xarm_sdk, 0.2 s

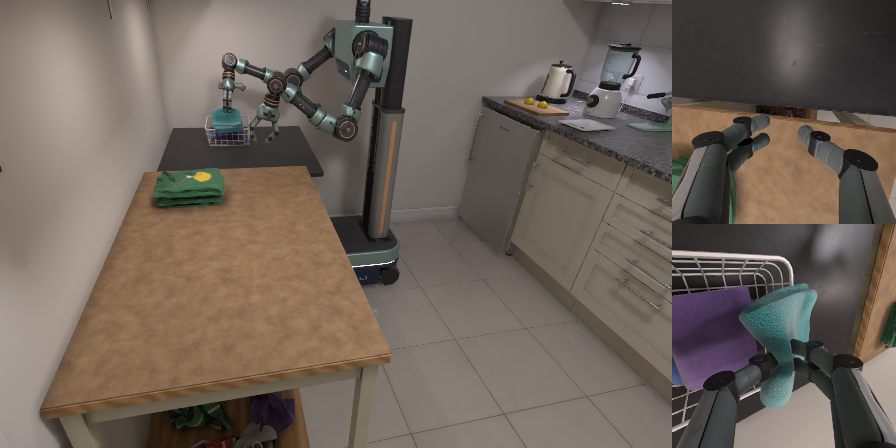R 651 -173 123, 11 48 -87, 1 88 48, 8, tips 0 -12 144, 12 12 145, -12 14 146. L 519 255 117, 27 -14 -95, -96 0 -27, 31, tips 0 24 145, 12 -24 146, -12 -23 146. Base. Camera 611 1829 632, -23 -84 -50, -97 23 5
right.set_servo_cartesian([650.8, -173.3, 123.3, 150.9, 5.1, 176.6])
right.set_gripper_position(52)
right.move_thumb(0.0, -11.7, 144.1)
right.move_index(11.5, 11.8, 145.1)
right.move_middle(-11.5, 14.3, 145.6)
left.set_servo_cartesian([519.2, 255.1, 116.9, -164.0, -7.6, -92.1])
left.set_gripper_position(206)
left.move_thumb(0.0, 24.3, 145.4)
left.move_index(11.5, -23.5, 146.5)
left.move_middle(-11.5, -23.2, 146.4)
base.move(0.0, 0.0, 0.0)

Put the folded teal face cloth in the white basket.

right.set_servo_cartesian([651.7, -190.7, 122.2, 150.9, 5.1, 176.5])
right.set_gripper_position(0)
right.move_thumb(0.0, 12.4, 130.1)
right.move_index(11.5, -6.7, 136.8)
right.move_middle(-11.5, -5.8, 136.8)
left.set_servo_cartesian([519.2, 254.8, 117.0, -164.0, -7.6, -92.1])
left.set_gripper_position(205)
left.move_thumb(0.0, 24.6, 145.4)
left.move_index(11.5, -24.0, 146.6)
left.move_middle(-11.5, -23.1, 146.3)
base.move(-0.1, 0.0, 0.0)
